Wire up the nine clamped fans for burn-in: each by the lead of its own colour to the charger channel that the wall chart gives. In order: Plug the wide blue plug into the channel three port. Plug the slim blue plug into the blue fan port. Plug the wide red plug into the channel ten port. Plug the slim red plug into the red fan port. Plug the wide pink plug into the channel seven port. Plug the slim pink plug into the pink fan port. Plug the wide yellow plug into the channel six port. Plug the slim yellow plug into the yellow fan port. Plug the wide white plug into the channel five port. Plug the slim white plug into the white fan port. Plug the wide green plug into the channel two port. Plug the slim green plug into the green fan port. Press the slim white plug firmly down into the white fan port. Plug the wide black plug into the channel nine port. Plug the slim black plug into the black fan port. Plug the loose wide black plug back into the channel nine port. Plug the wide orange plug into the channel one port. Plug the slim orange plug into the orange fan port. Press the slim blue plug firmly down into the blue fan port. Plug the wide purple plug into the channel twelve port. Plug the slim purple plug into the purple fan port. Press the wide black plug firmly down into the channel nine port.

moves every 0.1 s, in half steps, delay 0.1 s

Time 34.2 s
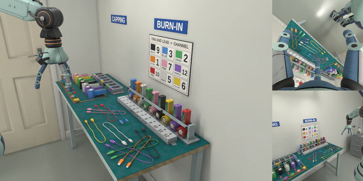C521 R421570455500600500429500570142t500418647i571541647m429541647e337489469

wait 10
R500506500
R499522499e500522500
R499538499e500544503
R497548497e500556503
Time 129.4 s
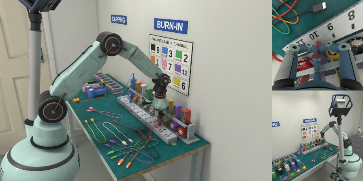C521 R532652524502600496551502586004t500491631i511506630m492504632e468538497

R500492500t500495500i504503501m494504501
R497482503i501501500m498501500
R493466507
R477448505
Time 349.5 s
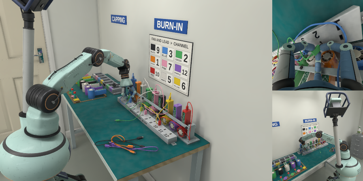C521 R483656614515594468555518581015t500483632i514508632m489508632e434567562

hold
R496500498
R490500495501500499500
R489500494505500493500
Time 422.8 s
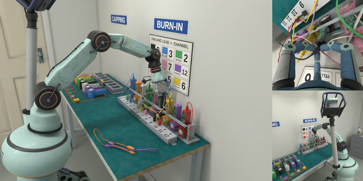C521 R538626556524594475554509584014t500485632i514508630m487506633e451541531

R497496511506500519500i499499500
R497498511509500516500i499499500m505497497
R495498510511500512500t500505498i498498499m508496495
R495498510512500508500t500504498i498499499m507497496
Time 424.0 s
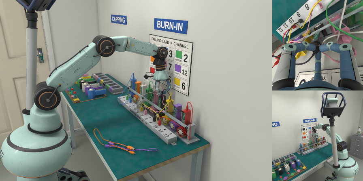C521 R537624560508599485551509585012t500486633i512507630m490508633e456546531

R500492500
hold
hold
R497500494502502493500
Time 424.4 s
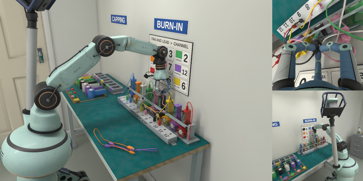C521 R537623560508599485551509585012t500485633i512507630m490508633e456546531

R498500489505504485500
R496498484505504479500t500504498i500499500m504496497
R496498484504504480500m503496497
R498498486504504480500t500503498
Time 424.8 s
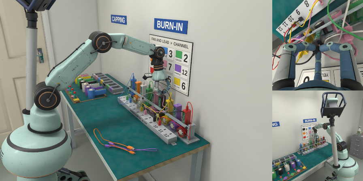C521 R536624558517598487554502584012t500486633i512507630m490508633e451539528

R496498487505504482500
R498498491503502489500
hold
hold
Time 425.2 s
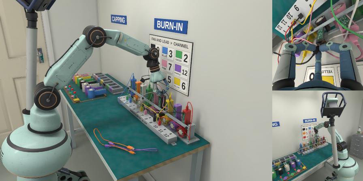C521 R536623555528595489555493583011t500486632i512507630m491508633e446533526

hold
hold
R500504497499498499500
R502506496499496499500
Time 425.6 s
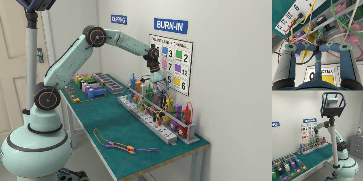C521 R536623555528595489555493583011t500486632i512507630m491508633e446533526

R506506500
R511504503
R514502506
R515498511
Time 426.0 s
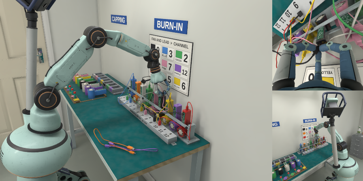C521 R538624555529595489554493584011t500486632i512507630m491508633e447534526

R515500511
R517500509
R515500508
R511500506
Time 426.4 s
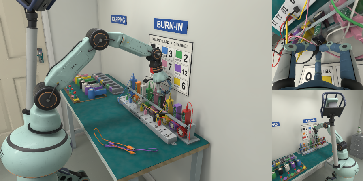C521 R541624557529595489554493584011t500486632i512507630m491508633e449537527

R507500505
R500500503
R490496501
R483494499
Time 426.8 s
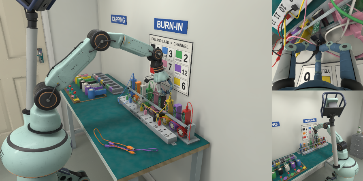C521 R542624558529595489554493584011t500486632i512506630m491508633e450538528

R482496498
R482498498
R482498498
R482498498
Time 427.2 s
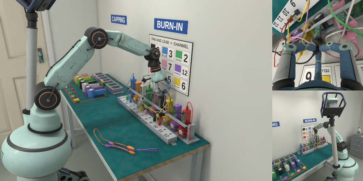C521 R539623558529595489554493584011t500486632i512506630m491508633e447535527

hold
R496500498
hold
hold
R503496489
